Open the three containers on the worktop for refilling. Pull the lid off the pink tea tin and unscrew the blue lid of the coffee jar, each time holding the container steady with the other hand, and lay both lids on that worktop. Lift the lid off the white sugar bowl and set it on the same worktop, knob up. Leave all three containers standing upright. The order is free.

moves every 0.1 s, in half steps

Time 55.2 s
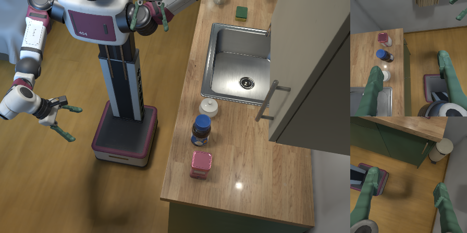C559 R418750391559580503492510401100e369733440 L483695455499576435400499500100e535679507

hold
R500494500 L500494500
R500480500e500480500 L500480500e500482502
R500464500e500466500 L500466502e500464500
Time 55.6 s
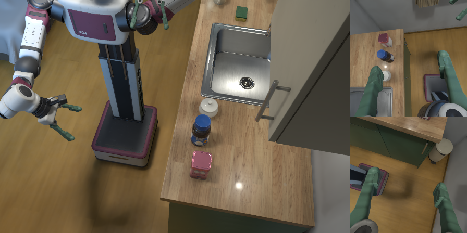C559 R418747390559580503492510401100e369731440 L483692455499576435400499500100e534678508

R500458502e500460500 L500460502e500458498
R498466502e500464502 L498464502e502462496
R500480500e500478502 L498478500e502474496
R500494500
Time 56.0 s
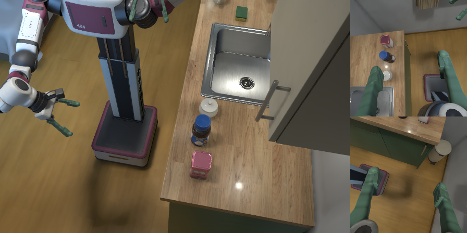C559 R418741391559580503492510401100e369723440 L483686455499576435400499500100e535670507

hold
hold
hold
hold
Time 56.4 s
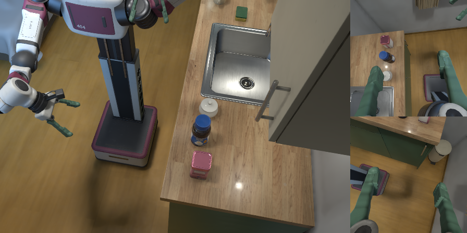C559 R418741391559580503492510401100e369723440 L483686455499576435400499500100e535670507

R496504500498500492500 L506508496508498496500
R492510498495500482500 L513518487518496493500
R482520495492502469500 L522534471533496488500
R474528495486504457500 L530550460545494482500
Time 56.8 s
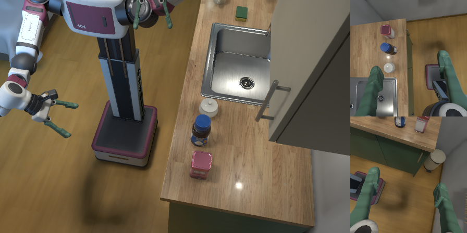C559 R416744390572569499492506401100e365730442 L487692451506587451400506498100e533667504

R468532492483508449500 L539560450551494483500
R462534492481516447500 L543566446553496489500
R462536494479524447500 L545572444550498499500
R464536496479530451500 L545574446543498510500
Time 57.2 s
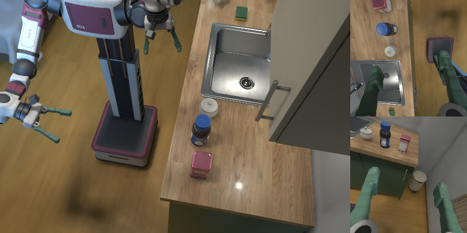C559 R407752389591534479479497402100e357750454 L496707439511599489401511499100e530661491

R464534494481538455500 L543574446532498528500
R464532494482542459500 L539572446524498543500
R466532494486542465500 L535566450515496553500
R468528496492540469500 L529558454509496559500
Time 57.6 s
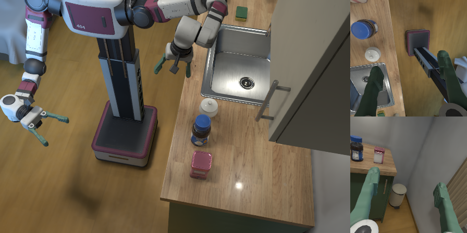C559 R399759387586504449449496414100e357767472 L504722428476597506403476496100e539679478

R474520499495532480500 L521558453507496558500
R480514499497522488500 L517564451503496552500
R488508497498510494500 L521570445494496534500
L532572438487494513500
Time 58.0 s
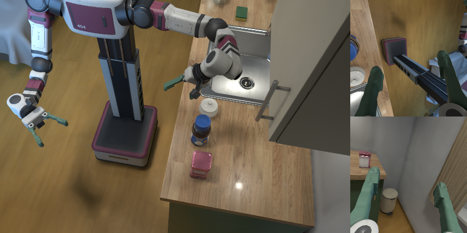C559 R396762387578496437437499422100e360772480 L510737417445584505416446494100e544708471

L540572434480492495500
L546572434473490482500
L552572435465494474500
L554570433460496468500
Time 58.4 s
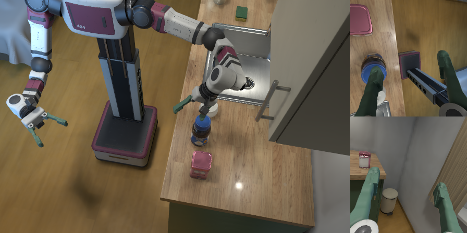C559 R396762387578496438437499422100e360772480 L521753403457589484410456500100e543717469

L556566433456500463500
L558564433454504459500
L554558437454506459500
L547548445458506462500
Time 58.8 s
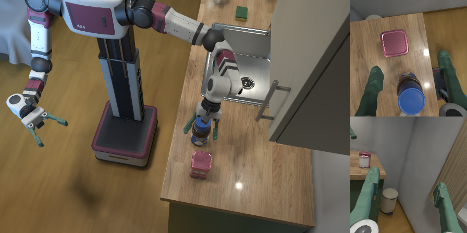C559 R396762387578496438438499422100e360772480 L533767389482588457402486512100e544722472

L534532460468504470500
L519516475477504481500
L509506486
hold
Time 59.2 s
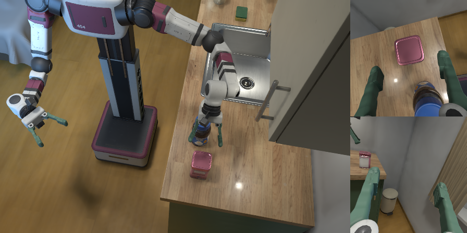C559 R396761387578496438438499422100e360772480 L537771385491584446401499516100e544725474

hold
hold
L498508496
L499520488
L497534476
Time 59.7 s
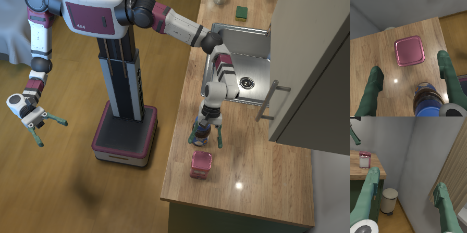C559 R396761387578496438438499422100e360772480 L537773383491583446401499516100e542728473

L494548468498502498500
L492556461
L494556462500502500500
L494544472
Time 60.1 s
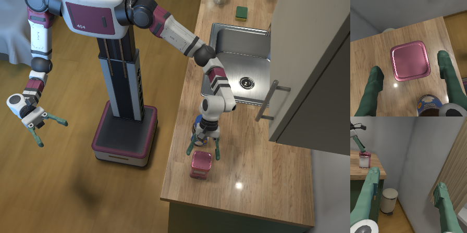C559 R396762387578496438437499422100e360772480 L535785375490583446402500517100e535738465

L495530482500500500460
L498516492500500498460
L500508496500500498460
L500502498498500500460
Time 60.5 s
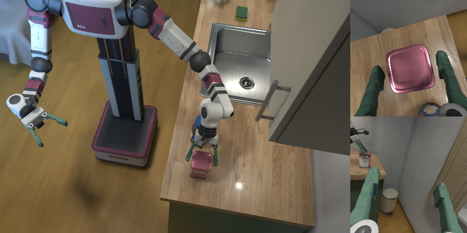C559 R396762387578496438438499422100e360772480 L535789373490584446402500518092e532741461

L500500500498500500460
L500500500500500500460
L500500500500500500490
L500500500500500500490
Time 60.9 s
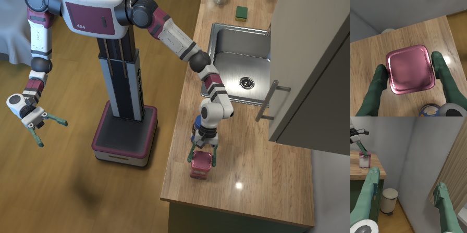C559 R396762387578496438438499422100e360772480 L535789373490583445402500518081e532741461

L500500500500500500490
hold
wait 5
L500494500
L500484502
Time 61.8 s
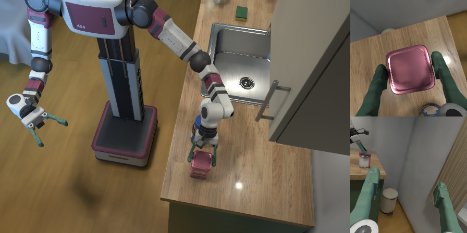C559 R396762387578496438438499422100e360772480 L535789373490583446402500518081e532741462

L494464500500502500500
L480450499500508500500
L446448499500522500500
L416454497500534500500
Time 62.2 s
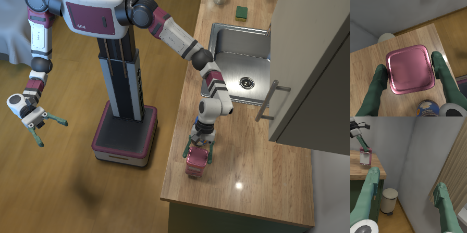C559 R396761387578496438438499422100e360772480 L527779372484583447404500529081e534738461

L400462496500538500500
L396466496500538500500
L396468498500536500500
L398468500500534502500
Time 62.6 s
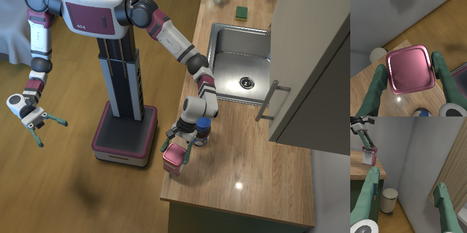C559 R396762387578496438437499422100e360772480 L504772371471584454416501554081e529739455

L398470502500532502500
L398470502500528500500
L398470502500524500500
L398470502500522502500
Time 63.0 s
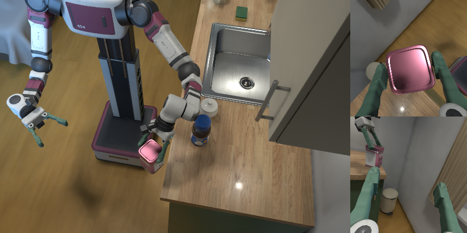C559 R396762387578496438437499422100e360772480 L482765371462584461429501570081e521741447

L398470502500520502500
L400470502500518500500
L400470502500514500500
L400470504500510502500
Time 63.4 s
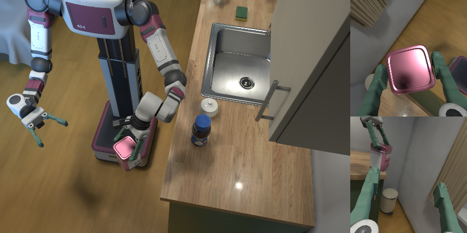C559 R396762387578496438437499422100e360772480 L459759372457584466438500578081e507743438

L400470504500506502500
L400470504500504500500
L400468504500500500500
L402470504
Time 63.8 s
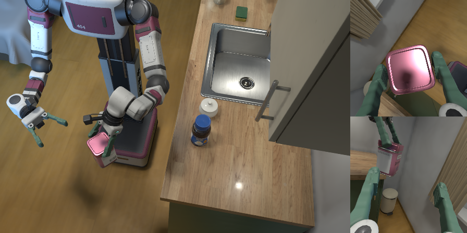C559 R396762387578496438437499422100e360772480 L437753372457584466439500579081e490743431

L401470506500492502500
L403470507500486502500
L410470505504478504500
L420474505507472510500
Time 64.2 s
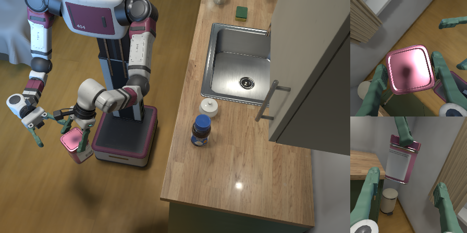C559 R396762387578496438437499422100e360772480 L416747373460584463429497570081e472740427

L442480505507476510500
L466488504506484508500
L486494503504492504500
hold
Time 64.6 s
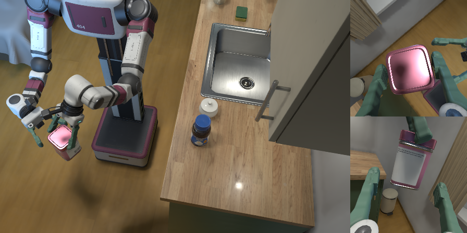C559 R396762387578496438438499422100e360772480 L409745374460583462422491562081e464738427

hold
hold
hold
R506500496
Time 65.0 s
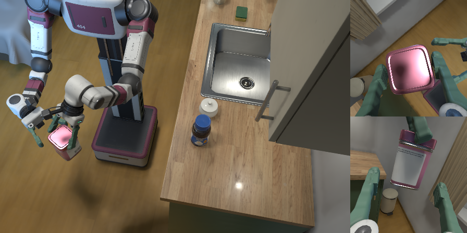C559 R396762387578496438438499422100e360772480 L409745374460583462422491562081e464737427

R517498487
R532498474
R546498465 L502498500
R554498459
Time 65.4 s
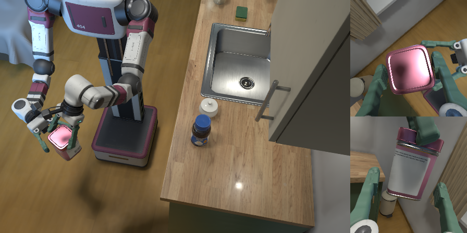C559 R404761380578496438438500422100e364770475 L409745374460583462422491562081e464737427

R554496457
R544496464
R529498478500502500460
R515498489500502500460
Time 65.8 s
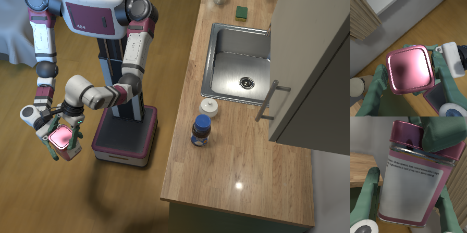C559 R413761373578496437437499422100e371766468 L409745373460583462422491562081e464737427

R508498494500500500460
R504500498500500500460
R500500500500500500460
R500500502500500500460
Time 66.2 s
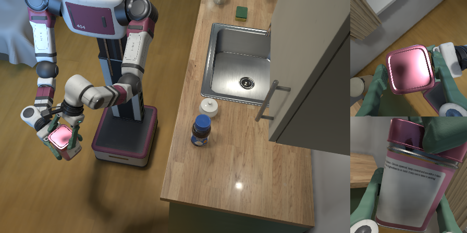C559 R413761373578496437437500422083e371765467 L409745374460583462422491562081e464737427

R500500502500500500490
R500500502500500500490
R500498502500500500490
hold
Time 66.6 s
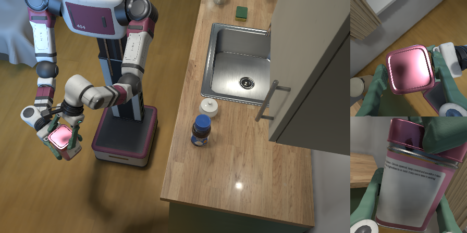C559 R413761373578496437437500422082e371765467 L409745374460583462422491562081e464737427

hold
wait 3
L500494500
L500488500
L502484500
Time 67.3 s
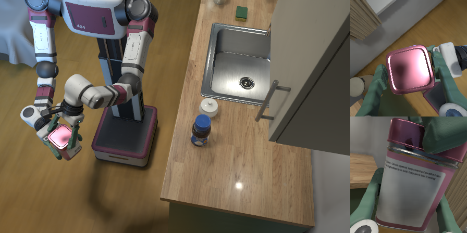C559 R413760373578496437437500422082e371765467 L409744373460583462422491562081e464737427

L502480500
L502474500
L502476500
L502480500
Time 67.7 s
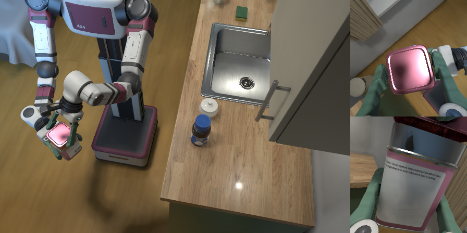C559 R413761373578496437437500422082e371765467 L409739373460583462422491562081e464734426

L502482500
L502484500
L502488500
L500494502
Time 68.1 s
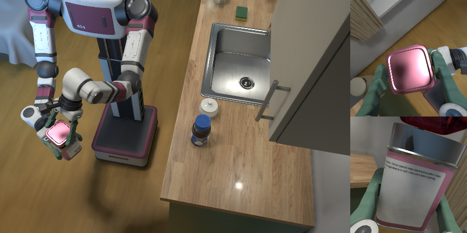C559 R413761373578496437437500422082e371765467 L410736373460583462422491562081e464731424

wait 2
R500500500
hold
L504500500
L516498499500502502500
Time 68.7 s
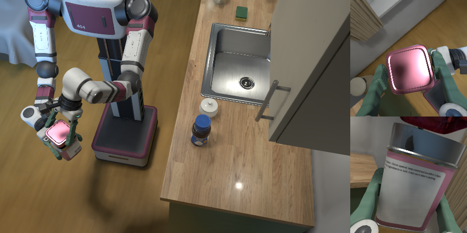C559 R413761373578496437437500422082e371765467 L410736373460583462422491562081e464731424

L534498498498506502500
L562498497498512502500
L586500497498518500500
L600506498494522498500
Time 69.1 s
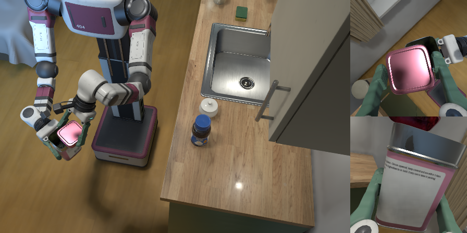C559 R413761373578496437437500422082e371765467 L422736372456582464428491569081e476732424

L604514500492522496500
L604522500494522494500
L602526502494522492500
L600532504496518492500
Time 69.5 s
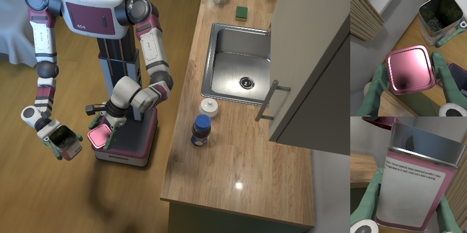C559 R413761373578496437437500422082e371765467 L446740372453582468441498581081e496734428

L598534503498512494500
L600538504500508496500
L600540506500506498500
L598540505
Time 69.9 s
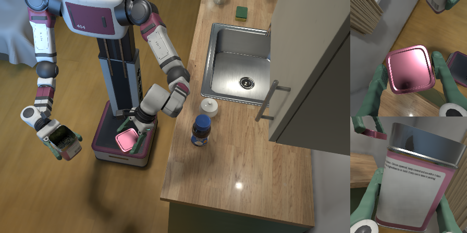C559 R413761373578496437437500422082e371765467 L468748373453583471447500585081e512735436

L598542505
L596544507500494500500
L596544507502490498500
L596544507502488498500
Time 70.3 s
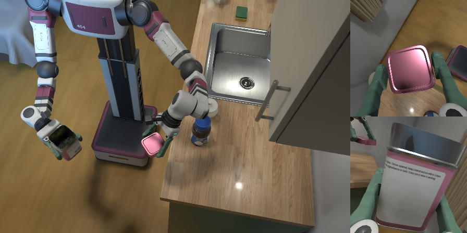C559 R413761373578496437437500422082e371765467 L490758375454583470445499583081e523735445

L596546507500484498500
L596546507500480498500
L596546509502476498500
L596548511502472498500
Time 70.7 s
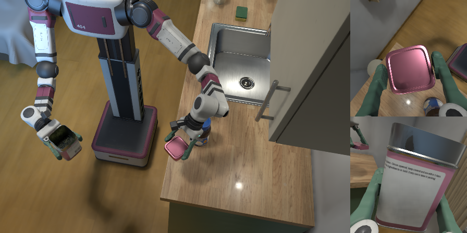C559 R413761373578496437437500422082e371765467 L511768376459584465433499574081e531734454

L596548511502468498500
L596548511502462498500
L595550513504456500500
L595552515504452500500
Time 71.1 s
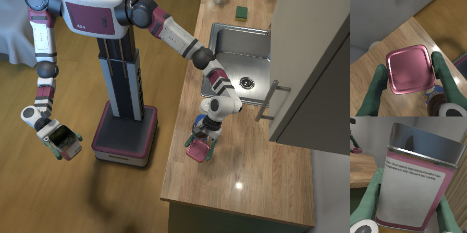C559 R413761373578496437437500422082e371765467 L532779379470585457415497553081e535735461

L593552515506446502500
L589554519506440504500
L585558521502438504500
L581564523498442500500
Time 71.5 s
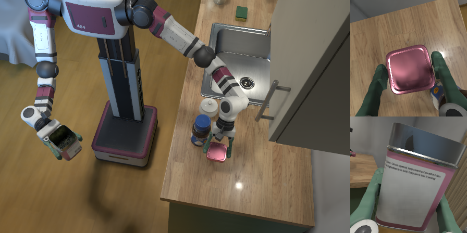C559 R413761373578496437437500422082e371765467 L553791383488586450401493512081e536737465

L575570526496448494500
L559572523495460490500
L539570518493472488500
L519556511
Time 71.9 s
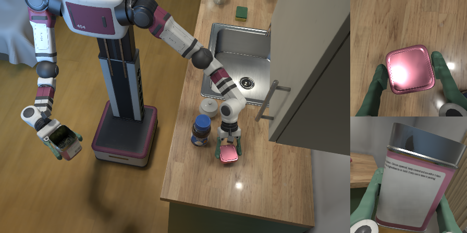C559 R413761373578496437437500422082e371765467 L566807389509584446402499481081e534744468

L504538502498496498500
L496522498
L496514498
hold
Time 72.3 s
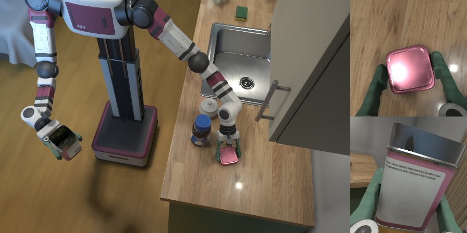C559 R413761373578496437437500422082e371765467 L567813389511583446402500479081e531747466

hold
hold
L500500502500500500517
hold
hold
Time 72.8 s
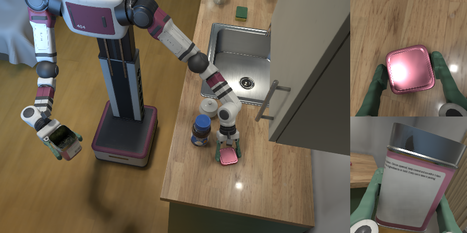C559 R413761373578496437437500422082e371765467 L567813389511583446402500480081e531747466

hold
hold
hold
hold
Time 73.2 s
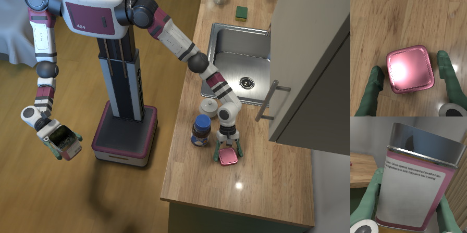C559 R413761373578496437437500422082e371765467 L567813389511583446402500480098e531747466

hold
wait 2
L500488502
L498474504
L495452510500496504500
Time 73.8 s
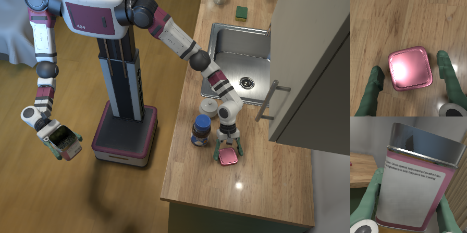C559 R413761373578496437437500422082e371765467 L566809389511583446402499479098e533746468

L489434513501490512500
L477438509504480530500
L464450502507472546500
L442450495513478549500
